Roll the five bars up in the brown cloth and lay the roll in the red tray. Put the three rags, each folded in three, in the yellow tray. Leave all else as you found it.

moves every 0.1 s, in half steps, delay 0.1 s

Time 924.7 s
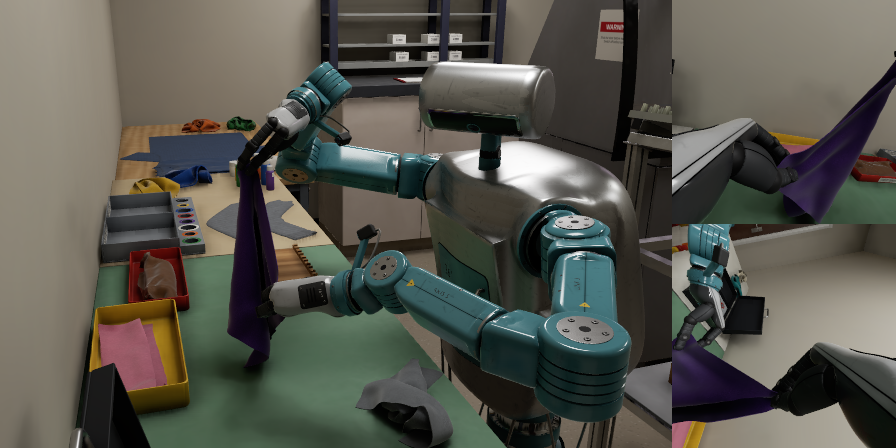C519 R463565514434572479490464407000t513539625i521548625m504549627e479581603 L475613487460553575590507543000t516459624i521445625m504447624e563595406

R488502528486522483500 L496472493477498499500
R488504528486522483500 L496470491477498499500
R488506528486520485500 L498470492477500499500
R488508528486520485500 L496468493477500499500
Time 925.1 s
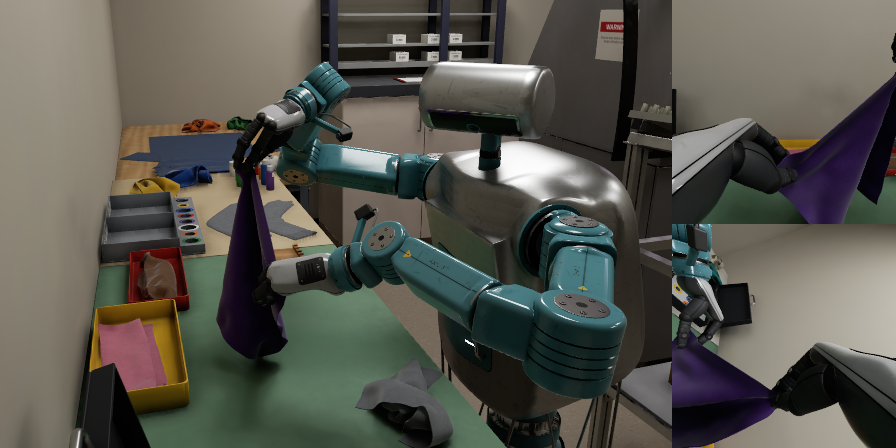C519 R461566520441578480471456415000t514539625i521548625m504549627e479582606 L474608485460565565590513542000t516459624i521445625m504447624e561588407

R490508527486522483500e503504520 L496468493478500501500e488462509
R490508527486522483500 L497468495478500501500
R490510525486520483500 L497466497477498499500
R490512525486520483500 L495466497477498499500
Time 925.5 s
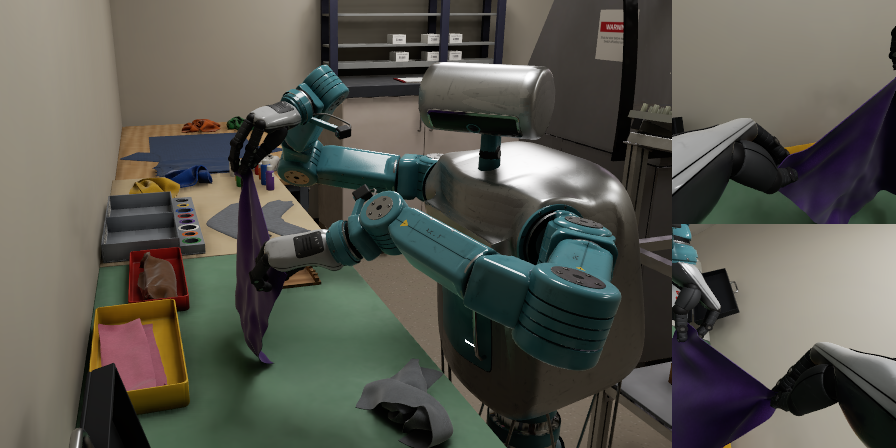C519 R459568526447583480453452426000t514539625i521548625m504549627e480584610 L473601483460575553590520539000t516459624i521445625m504448624e558581409

R491512523486520483500 L494466499475500500500
R491512521488520482500 L494464499475500500500
R491512521488522482500 L494464499478500501500
R491512521486522483500 L494464501478500501500
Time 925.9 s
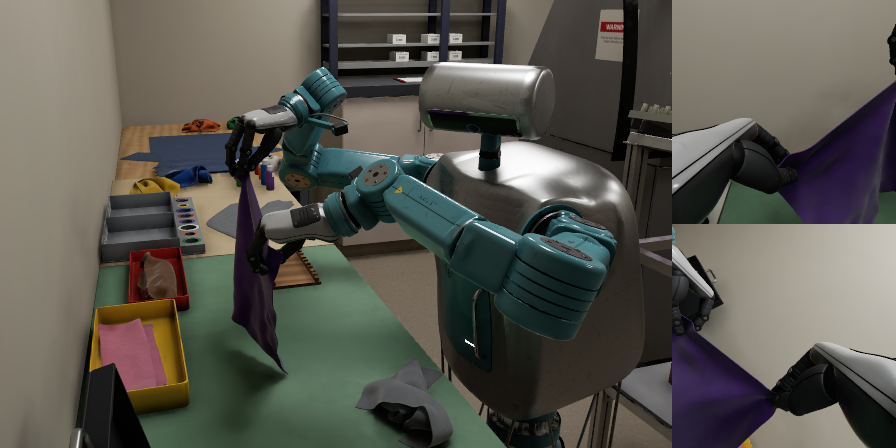C519 R457571531455587478436452440000t514539625i521548625m504549627e480586612 L472594482460583539590527535000t516459624i521445625m504448624e554574412

R492512518486520485500 L493464504477498499500
R492512518486520483500 L493466506477498499500
R492512516486522483500 L493466506477500499500
R493512514486522483500 L493466506478500501500e486462526
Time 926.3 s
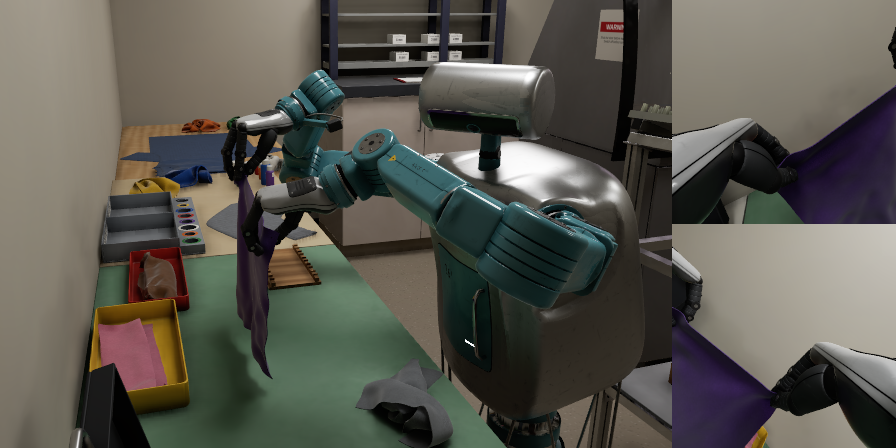C519 R455574535463589475422455456000t514539625i521548625m504549627e480588613 L471587482460588524589532531000t516459624i521445625m504448624e550567416

R493510512488518484500 L494470508480500501500e490462525
R495508512489516488500 L494474508482500500500
R496506509492512492500e501498506 L495484503487500499500
R497504505497506495500e503494512 L498490500494500499500
